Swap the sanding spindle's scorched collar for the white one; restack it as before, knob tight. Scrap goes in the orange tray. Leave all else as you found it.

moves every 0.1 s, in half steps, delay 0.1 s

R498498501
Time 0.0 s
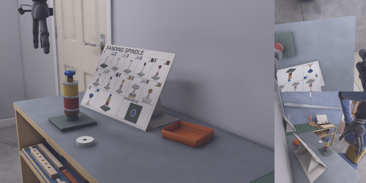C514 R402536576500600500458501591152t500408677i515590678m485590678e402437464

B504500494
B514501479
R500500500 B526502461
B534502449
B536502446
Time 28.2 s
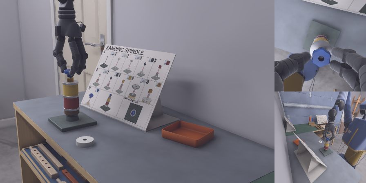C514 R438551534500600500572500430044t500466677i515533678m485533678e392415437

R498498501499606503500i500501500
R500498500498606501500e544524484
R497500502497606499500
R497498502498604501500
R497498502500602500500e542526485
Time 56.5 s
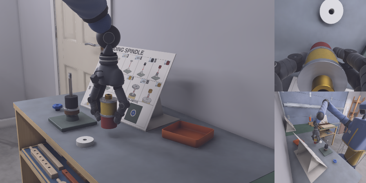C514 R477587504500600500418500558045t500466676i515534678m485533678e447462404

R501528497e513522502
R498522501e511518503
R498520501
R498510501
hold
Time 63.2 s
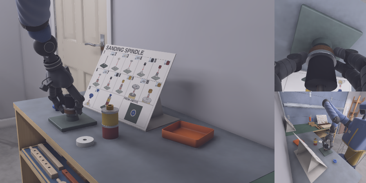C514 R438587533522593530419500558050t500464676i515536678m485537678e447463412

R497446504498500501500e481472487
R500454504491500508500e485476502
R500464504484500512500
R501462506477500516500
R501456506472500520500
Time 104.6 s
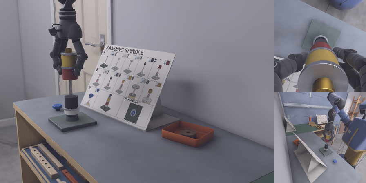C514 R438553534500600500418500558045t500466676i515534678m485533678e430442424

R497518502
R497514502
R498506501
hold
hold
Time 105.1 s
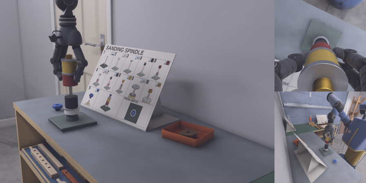C514 R438557534500600500418500558045t500466676i515534678m485533678e432444425

R497496502
R497500502
R497512504
R499524503
R499534503
R497536502
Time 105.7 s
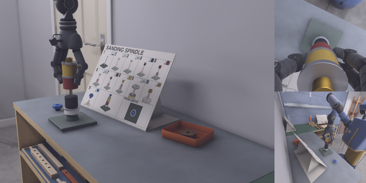C514 R439561534500600500418500558045t500466676i515534678m485533678e434446426

R497532502
R497526502
R497524502e510512506
R498524501e508512507
R498528501e513518507
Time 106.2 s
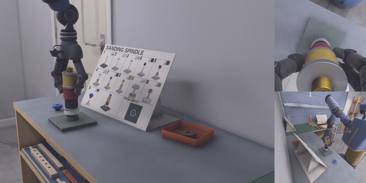C514 R438570534500600500418500558045t500466676i515534678m485533678e437450427

R498534501e516524507
R498530501e515520506
R497524502
R496510500
hold
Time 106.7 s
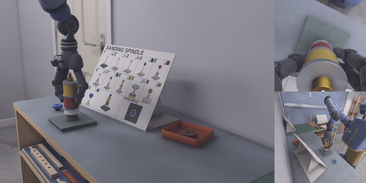C514 R438579534500600500418500558045t500466676i515534678m485533678e440455429

R498496501
hold
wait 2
R498498501
hold
hold
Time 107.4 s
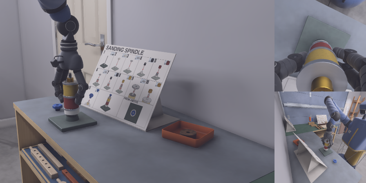C514 R438579534500600500418500558046t500466676i515534678m485533678e441455429

R498500501t500511498i500491498m500491498
Rt500504499i500497499m500497499
Rt500499500i500501500m500501500
Rt500498500i500502500m500502500
Rt500497500i500503500m500503500
Rt500496500i500504500m500504500
Rt500488500i500512500m500512500
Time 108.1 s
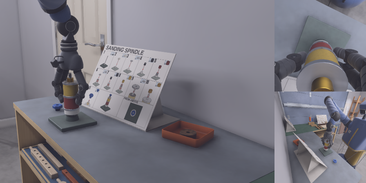C514 R438579534500600500418500558050t500463676i515536678m485536678e441455429

Rt500490500i500510500m500510500
Ri500507500
hold
hold
hold
R485488486
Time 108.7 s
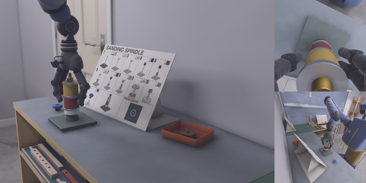C514 R438579534500600500418500558071t500452676i515546678m485546678e441455429

R471478466
R460470449
R453468446500498500500e488478447
R451470459500486500500e482474460
R447470479498470501500t500504500i500496500m500496500
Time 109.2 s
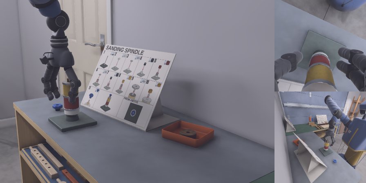C514 R431574524501600501418500557072t500452676i515546678m485546678e439451419

R434470505498452501500t500505500i500495500m500495500
R424468529498442501500t500505500i500495500
R421474551498436501500t500505500i500495500m500495500e470470556
R427482571500432500500t500505500i500495500m500495500e466474574
R446494588500430500500t500505500i500495500m500495500e470486586
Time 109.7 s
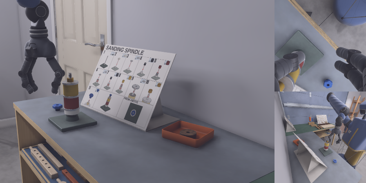C514 R414566526501600500401501516062t500457677i515541678m485542678e431442423

R465506593500432500500t500503500i500498500m500498500e474496593
R483518597501432502500t500507499i500494499m500495499e477504593
R499528597501432502500t500502500i500498500m500499500e478510591
R515536595502432499500t500499500i500499500
R523542590503432498500
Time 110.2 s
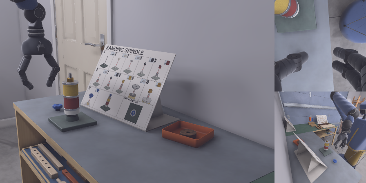C514 R406570551500600499412499452048t500465676i515535678m485536677e422440449

R531550579503434498500i500501500
R534554568502436499500i500501500e485526571
R528550551502448499500e489522554
R519542530503462498500e497520536
R510524513503478498500e503514514
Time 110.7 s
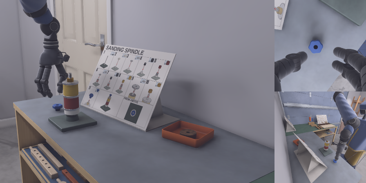C514 R413583571500600499454499411052t500462676i515536678m485537678e417446470

R503508501e505506502
Re507502496
hold
hold
hold
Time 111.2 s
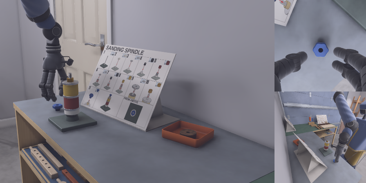C514 R414586573500600500463500407052t500462676i515536678m485537678e417447472

R500518500500498500500
R502540499500494500500
R500548500
R499542498
R497526499
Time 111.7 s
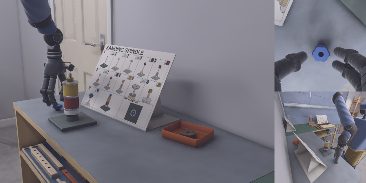C514 R415593573500600500466500406052t500462676i515536678m485537678e419451474

hold
hold
hold
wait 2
R499498498
hold
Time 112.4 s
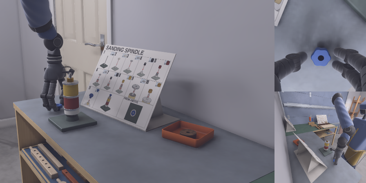C514 R415597573500600500466500406052t500462676i515536678m485537678e420453475

hold
hold
Rt500505500i500495500m500495500
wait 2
Rt500504500i500495500m500495500
Rt500504500i500495500m500496500
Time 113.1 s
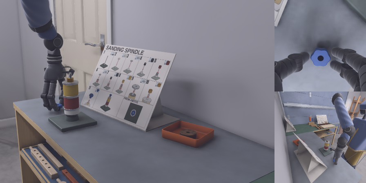C514 R415597573500600500466500406043t500467676i515532678m485532678e420453475

Rt500504500m500496500
Rt500504500i500495500m500496500
Rt500504500i500495500m500496500
Rt500501500i500499500m500496500
Rt500499500i500501500m500496500
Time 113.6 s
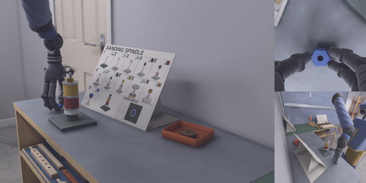C514 R415597573500600500466500406033t500471677i515526678m485526678e420453475

Rt500503499i500497499m500498499
Rt500510497i500492498m500495498
Rt500512497i500491498m500494498
Rt500509497i500493498m500495498
Rt500510497i500492498m500494498
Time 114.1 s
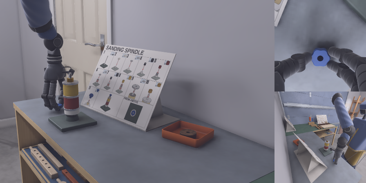C514 R415597573500600500466500406031t500473676i515526678m485525678e420453475

Rm500493498
Ri500491497
Rt500510497
hold
R499484498500498500500t500511497m500492498e493490495
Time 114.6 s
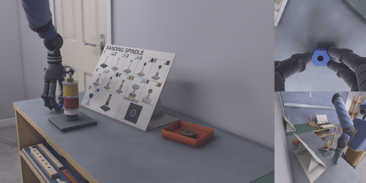C514 R415597573500600500466500406030t500473676i515526678m485525677e420453475

R499460498500494500500i500490497
R502430495500474500500
R507410487500444500500t500512496
R512400477500424500500t500513496i500489497m500491498
R517402465500418500500t500514495m500491497e443422452
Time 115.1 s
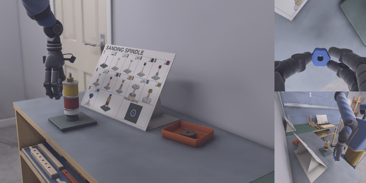C514 R416581571500600500494500400030t500473676i515526678m485525677e414444470

R524406457500416500500e441426448
R529408449500416500500e443432445
R533416445500416500500i500488496e443440445
R537418440500416500500
R537426435500416500500
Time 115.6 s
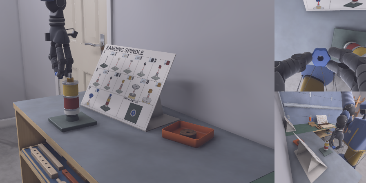C514 R424557558500600501567500426030t500473676i515526678m485525677e397423455

R540432429500414500500
R541446426497418499500e464468452
R540460429497428499500e499484445
R534486442500438500500e532502450
R525514458500450500500e541512467
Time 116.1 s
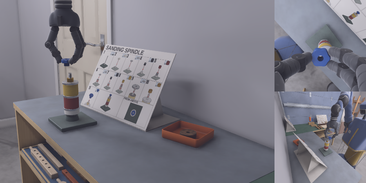C514 R435542539500600501600500491030t500473676i515526678m485525677e387413439

R512522477497466499500e526512490
R503510494497484499500
hold
hold
hold
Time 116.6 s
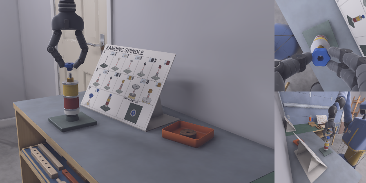C514 R438546534499600500599501512030t500473676i515526678m485525677e393414434

R498508497
R498516497
R497518499
R498514501
R498514501
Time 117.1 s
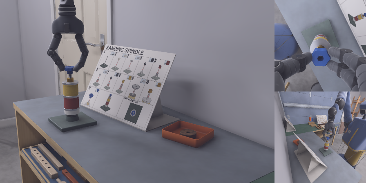C514 R438549533499600500599501512030t500473676i515526678m485525677e394415434

R496512500
R496508500
R497502499
hold
hold
R497502499500544500500
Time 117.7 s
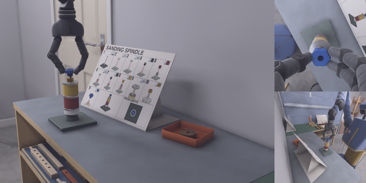C514 R438551533500600500599500512029t500473676i515526678m485524677e395416435

R497502499498588501500
R497502499498604501500
R497500499498604501500
R497500499500604500500e544526484
R497502499498604501500
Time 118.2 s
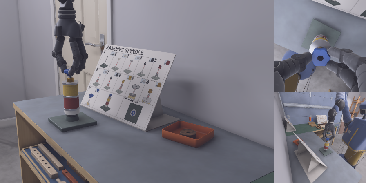C514 R438551534500600500578501437029t500473676i515525677m485523677e405421430

R497500499498606501500
R497500499498606501500e543530487
R497500499498604501500
R497500499498602501500
R497500499498600501500e536530494
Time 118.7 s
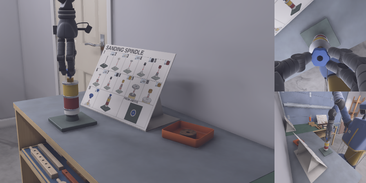C514 R438551534500600501492501400029t500472676i515525677m485523677e415428427

R499500498498602501500
R499500498498602501500
R499500498498600501500e533530497
R499500498498600501500
R499500498497602499500
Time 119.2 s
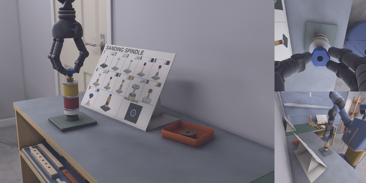C514 R438551534500600501415500447029t500472676i515524677m485523677e424436424

R501500497498600501500e528528500
R498500497498600501500
R498500497498602501500
R498500497498600501500e528530500
R498500497498600501500
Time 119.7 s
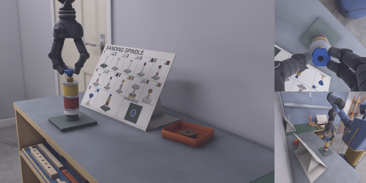C514 R438551534500600500407500538029t500473676i515525677m485524677e432443424

R498500497498600501500e523528501
R498500497498600501500
R498500497497600499500
R498500497500600500500e522528502
R498500497500600500500
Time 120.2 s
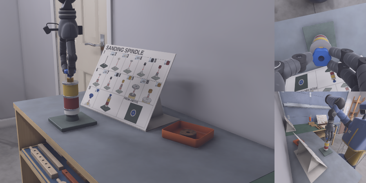C514 R438551534500600500475500597029t500475675i515527678m485525677e438450424

R498500497498600501500e519526501
R499500498498596501500t500511497i500485496m500490498e497498504
R499500498497590499500e492490502
R499500498497562499500
R502500499500526500500
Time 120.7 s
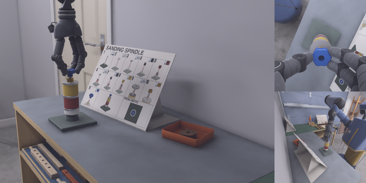C514 R438551534500600500557500582029t500475676i515527678m485525677e440452424

hold
hold
Rt500508498i500491498m500495499e492490502
Rt500502500i500498500m500499500e488484502
R499500498t500499500i500501500m500501500
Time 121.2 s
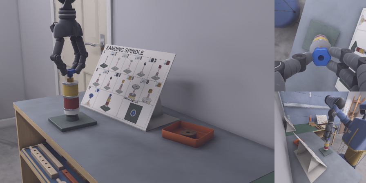C514 R438551534500600500561500579029t500474676i515527678m485524678e439452423

R499500498500496500500t500498500i500502500m500502500
R500500500500490500500t500496500i500503500m500504500
R498498501500480500500t500494500i500505500m500507500
R495498503499450498500t500492500i500508500m500509500e489486504
R495498503499420498500i500506500
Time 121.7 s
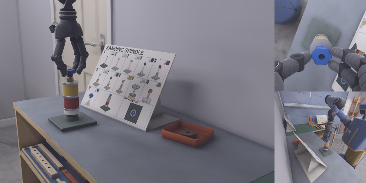C514 R439552533500600500551500586039t500469676i515532678m485529678e438451423

R497496502500406500500t500496500i500502500e480474505
R498498501500402500500t500498500m500502500
R498498501500402500500e478476501
R497498502500404500500
R497496504502404499500e476476502
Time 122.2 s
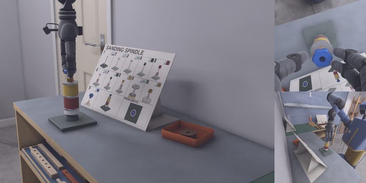C514 R438552533500600500465500594049t500463676i515536678m485535678e432444424

R497498502502402499500
R497498502501398497500
R497498502499398498500e472472507
R497496502500398500500
R497496502500400500500e471472505
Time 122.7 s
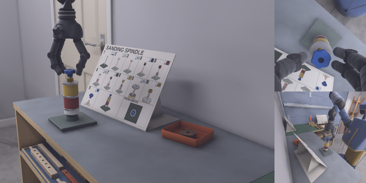C514 R438552533500600500403500526050t500463676i515536678m485535678e425436425

R498498501502400499500
R497498504502398499500e470474508
R497498502502398499500
R497498502500398500500
R497498502502400499500e464474513
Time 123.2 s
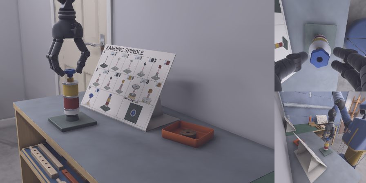C514 R438552534500600500423500436050t500463676i515536678m485535678e416428427

R497498504502398499500
R497496502501398497500
R498496501501400497500
R498498501500400500500e461480517
R497498502500398500500
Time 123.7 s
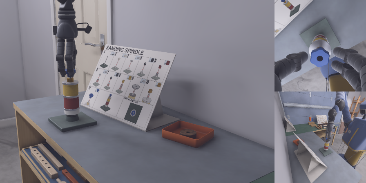C514 R438551534500600500508500400050t500463676i515536678m485535678e405421431

R495498503502396499500
R497496502502394499500e459478521
R498498501500394500500
R497498504500394500500
R497498504502394499500
